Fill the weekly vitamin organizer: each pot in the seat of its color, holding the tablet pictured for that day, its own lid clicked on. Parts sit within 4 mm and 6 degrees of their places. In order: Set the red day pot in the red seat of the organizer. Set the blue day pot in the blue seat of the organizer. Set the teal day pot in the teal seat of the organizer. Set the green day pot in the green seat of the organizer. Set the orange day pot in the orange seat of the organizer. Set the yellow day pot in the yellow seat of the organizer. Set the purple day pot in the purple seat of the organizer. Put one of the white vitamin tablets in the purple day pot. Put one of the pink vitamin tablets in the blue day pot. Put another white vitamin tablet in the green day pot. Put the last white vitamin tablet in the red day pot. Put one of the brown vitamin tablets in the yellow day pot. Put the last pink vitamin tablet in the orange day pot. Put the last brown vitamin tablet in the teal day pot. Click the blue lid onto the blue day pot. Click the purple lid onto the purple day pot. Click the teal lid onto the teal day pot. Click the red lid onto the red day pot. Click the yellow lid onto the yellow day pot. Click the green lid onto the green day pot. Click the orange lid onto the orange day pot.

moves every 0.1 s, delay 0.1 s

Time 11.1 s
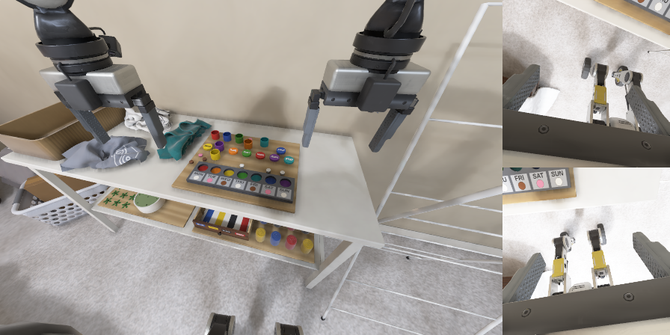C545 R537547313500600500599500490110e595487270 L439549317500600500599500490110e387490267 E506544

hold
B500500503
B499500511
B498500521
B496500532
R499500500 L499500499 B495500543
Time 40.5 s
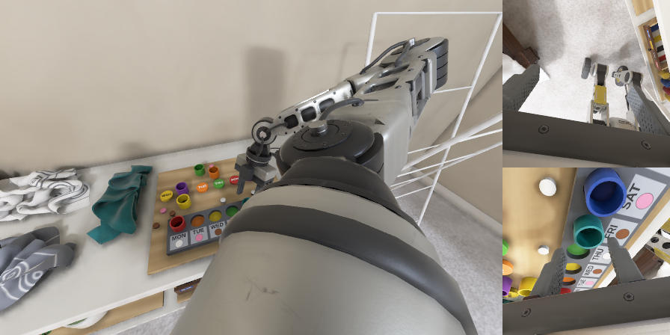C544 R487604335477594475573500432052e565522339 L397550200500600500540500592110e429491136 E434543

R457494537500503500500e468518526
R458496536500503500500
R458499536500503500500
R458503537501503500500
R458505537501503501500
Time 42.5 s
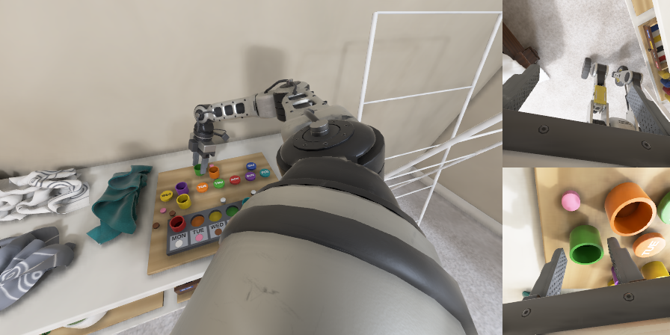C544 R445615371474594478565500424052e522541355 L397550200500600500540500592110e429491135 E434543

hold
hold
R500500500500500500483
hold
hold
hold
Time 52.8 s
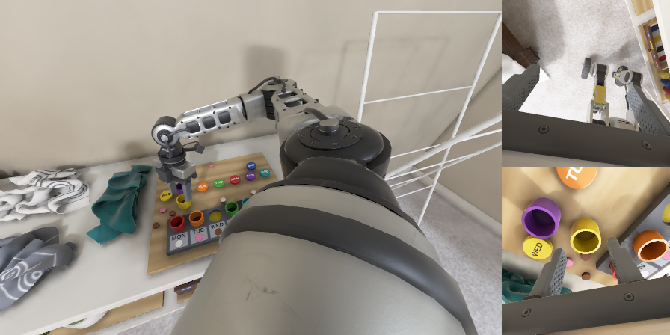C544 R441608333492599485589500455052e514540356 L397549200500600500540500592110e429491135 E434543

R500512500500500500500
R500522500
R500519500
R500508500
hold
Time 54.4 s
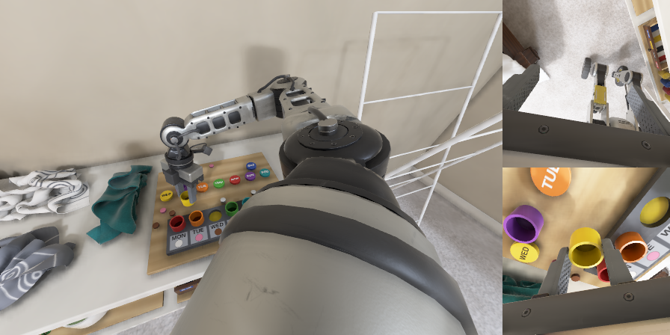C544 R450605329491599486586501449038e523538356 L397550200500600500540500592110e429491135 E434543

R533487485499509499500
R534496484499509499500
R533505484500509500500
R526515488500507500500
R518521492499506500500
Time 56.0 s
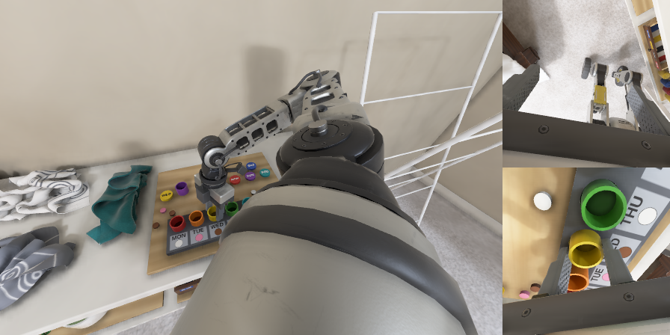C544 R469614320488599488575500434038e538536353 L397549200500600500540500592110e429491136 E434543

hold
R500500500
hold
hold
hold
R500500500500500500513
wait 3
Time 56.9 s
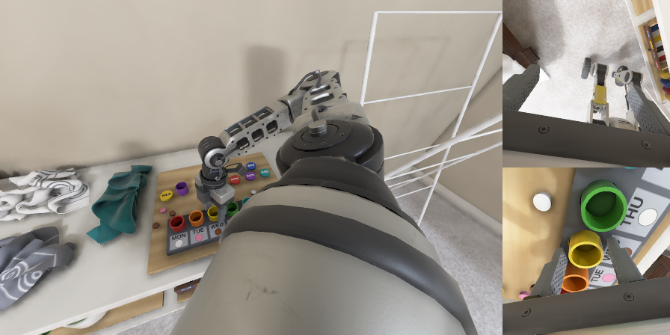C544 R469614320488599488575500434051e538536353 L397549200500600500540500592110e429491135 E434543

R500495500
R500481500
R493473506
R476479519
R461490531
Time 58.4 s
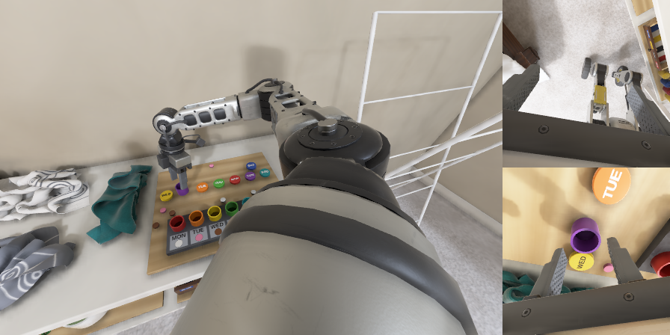C544 R435608346488599487575500434051e512541355 L397549200500600500540500592110e429491135 E434543

R501513500
R501523500
R500519500
R499508500
hold
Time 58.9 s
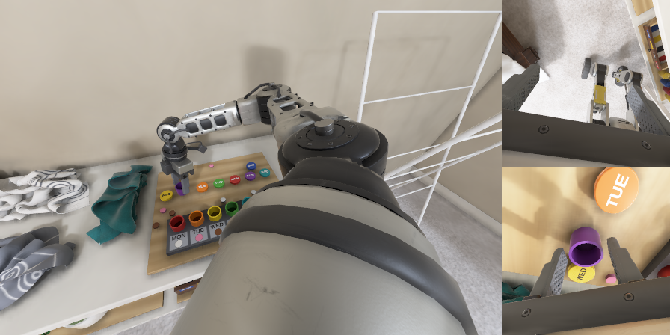C544 R435615346488599487575500434051e511544355 L397549200500600500540500592110e429491135 E434543

hold
R500500500500500500484
hold
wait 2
R501498500500500500496
R508489499
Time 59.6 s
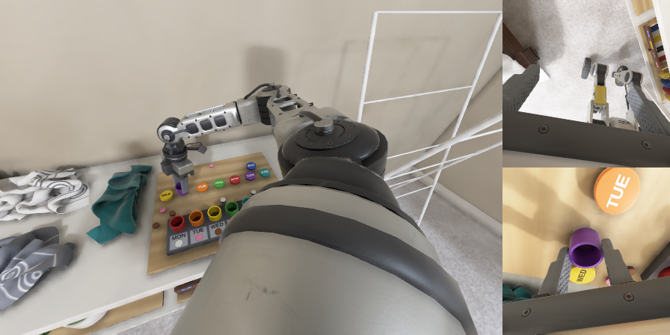C544 R435615346489599487575500434038e512544355 L397549200500600500540500592110e429491135 E434543

R516478498
R530474497
R543475495
R550477494
R552481493
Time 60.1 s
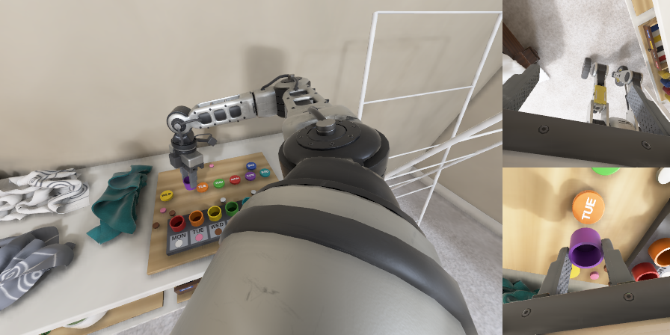C544 R450604345488599488575501434038e530536355 L397549200500600500540500592110e429491135 E434543

R553485493
R554488493
R555490494
R555493494e549482471
R555495493e549483465
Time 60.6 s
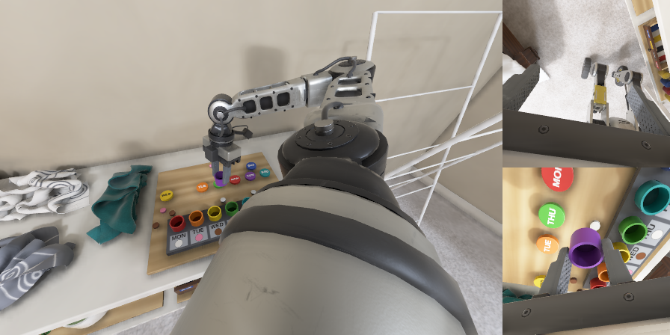C544 R478597342488599488575501434038e558526344 L397549200500600500540500592110e429491135 E434543

R554497493e544483461
R555501493e542482456
R554506494
R552513494
R548520495
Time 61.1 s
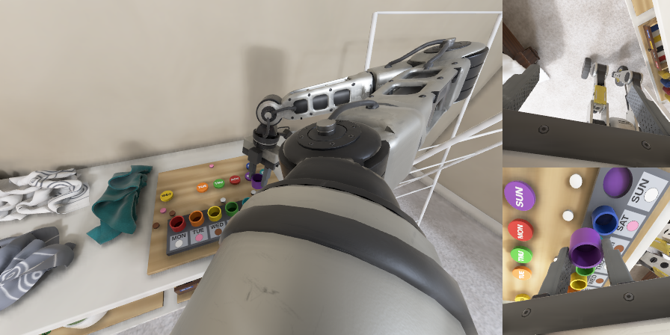C544 R507598338488598487575501434038e579517321 L397550200500600500540500592110e429491136 E434543

R534526497e511496480
R519527498e504503495
R507518499
hold
hold
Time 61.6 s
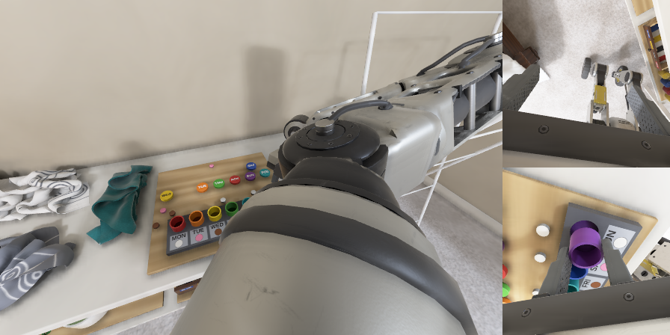C544 R520609337488599487575500434038e582517317 L397550200500600500540500592110e429491135 E434543

hold
R500500500
R500501500
R500505501
R500509501
R501512500
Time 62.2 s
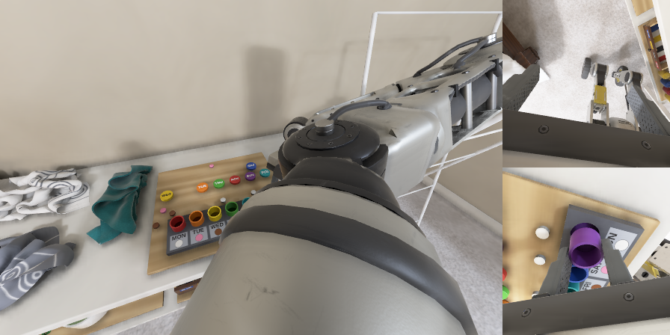C544 R520611337489599487575500434038e581517318 L397550200500600500540500592110e429491135 E434543

R500511500500501500500
R500507500
hold
hold
hold
R500500500500500500514
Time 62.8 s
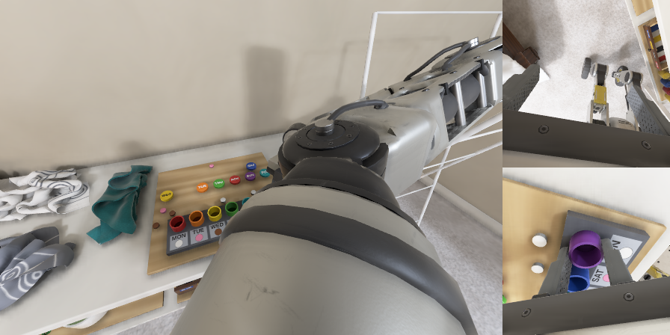C544 R520614337489599487574500433038e580518320 L397550200500600500540500592110e429491135 E434543

hold
hold
hold
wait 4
R500492500500498500500
R500478500500495500500
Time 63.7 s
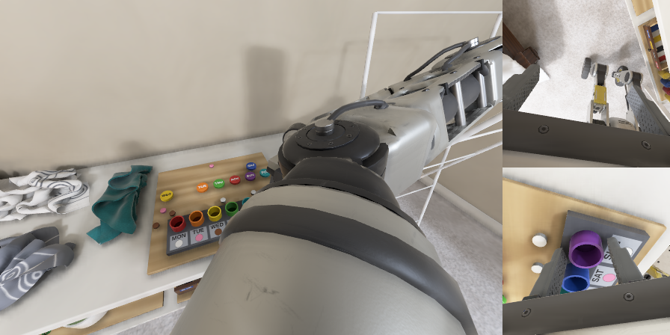C544 R520613337489599487575500434052e580517319 L397550200500600500540500592110e429491135 E434543

R497473505500488500500
R491481513500478500500e494504510
R486494520500471500478e487511524
R485505522500469500500e481512531
R487513520500472500500e480511530
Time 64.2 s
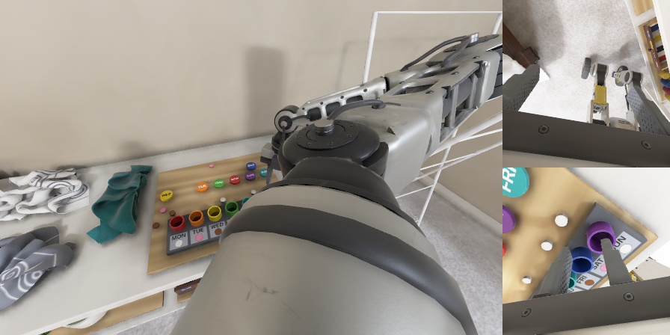C544 R515606344495599484595500468030e576519326 L397550200500600500540500592110e429491135 E434543

R489521516500476500500e480511527
R493520511500484500500
R497511505
R500502501501499500500
hold
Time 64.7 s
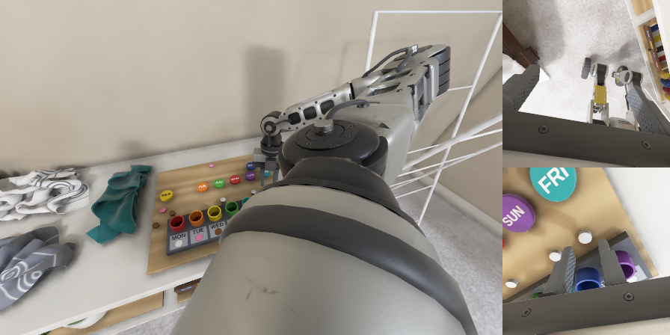C544 R512612349499599483600500492030e570522334 L397549200500600500540500592110e429491136 E434543

R500500500500500500500
hold
hold
R500510500
R500518500
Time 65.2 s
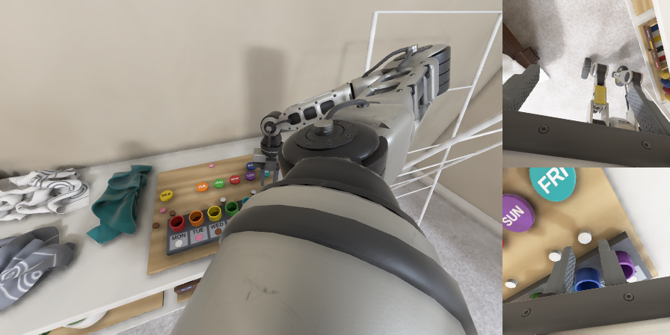C544 R512614349499599483600500493030e569522335 L397549200500600500540500592110e429491136 E434543

R500516500
R500508500
hold
hold
R500500500500500500484
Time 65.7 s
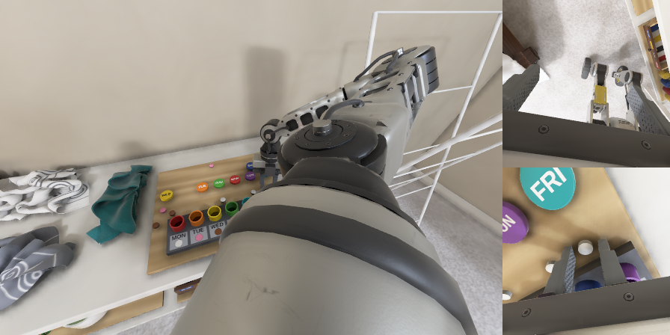C544 R512618349499599483600500493030e567523337 L397549200500600500540500592110e429491135 E434543

hold
hold
hold
R500498499
R502485497500500500496
R504472494
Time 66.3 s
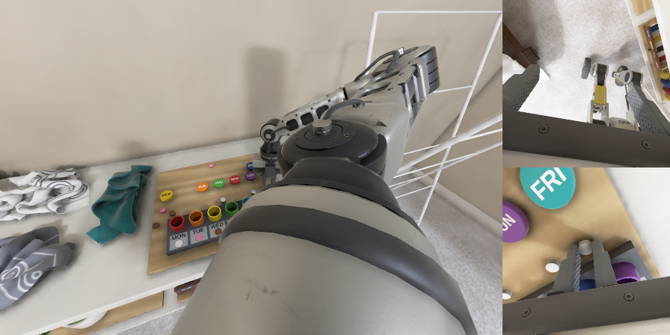C544 R512616348499599483600500493017e569522335 L397549200500600500540500592110e429491135 E434543

R506469491e517493481
R507473489e516495481
R509483486
R512494482
R514507480
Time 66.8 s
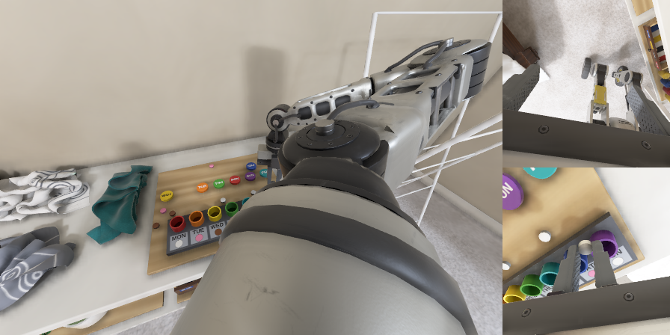C544 R517605342499599483600500493017e577519326 L397550200500600500540500592110e429491135 E434543

R513514481
R507511488
hold
R500501500
hold
hold
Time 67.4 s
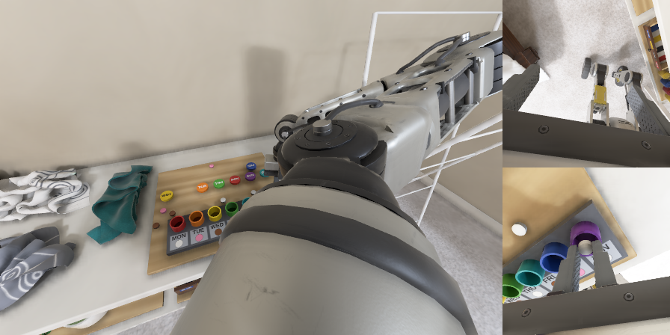C544 R520609337499599483600500493017e578517323 L397550200500600500540500592110e429491135 E434543

hold
R500501500
R501503500500500500513
hold
hold
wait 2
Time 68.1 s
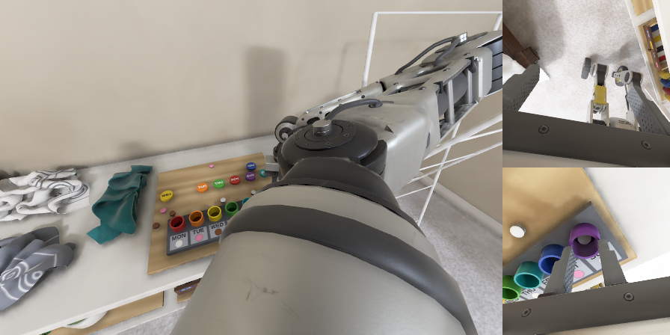C544 R520610337499599483600500493030e578517324 L397550200500600500540500592110e429491135 E434543

hold
R500498502510500499470
R500496503518500499500e506496488
R499496502514500500500e505499490
R500500501505500500500e500501498
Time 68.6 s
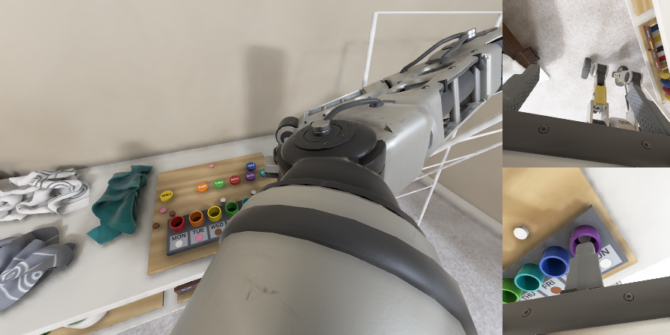C544 R520608338500600500600500493000e579516321 L397550200500600500540500592110e429491136 E434543

R500511501e496503507
R500520501
R500518500
R500510500
R500504499
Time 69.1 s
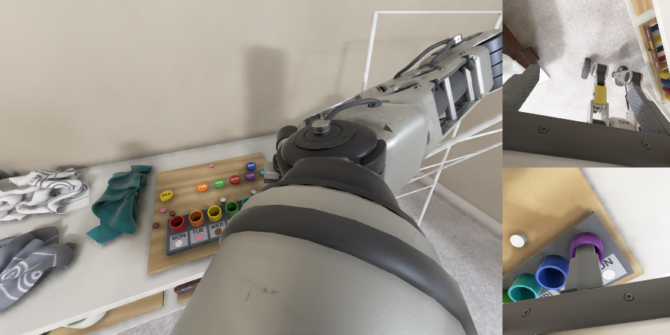C544 R520615338500600500600500493000e577517324 L397549200500600500540500592110e429491135 E434543

hold
R500502498
R500502497
hold
hold
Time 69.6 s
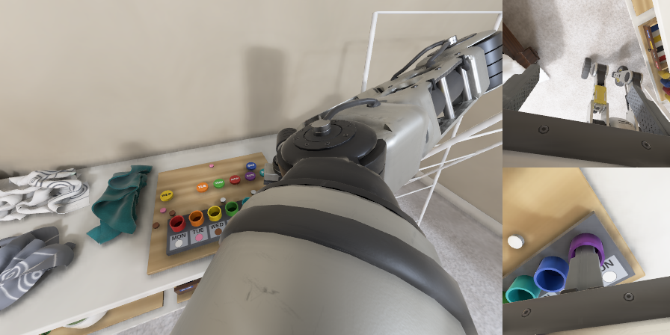C544 R520615337500600501600500493000e577517325 L397550200500600500540500592110e429491136 E434543

R500499499
R500494499
R500483501
R501475501499500500500
R501482500493500500500e505497492
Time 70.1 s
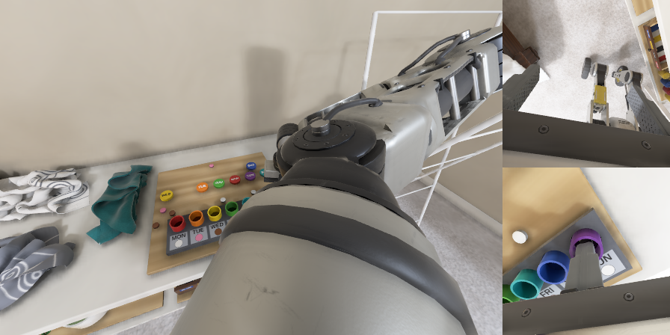C544 R520609337500600500600500493000e579515321 L397549200500600500540500592110e429491136 E434543

R500494499487500501530
R499500499484500502500
R499501498484500501500
R499500498490500501500
hold
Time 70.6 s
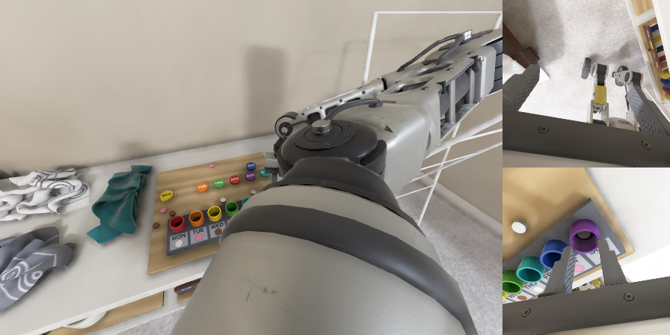C544 R520608336498597476600500493030e577517324 L397550200500600500540500592110e429491135 E434543

hold
hold
hold
R491497507
R479494514
R468495521
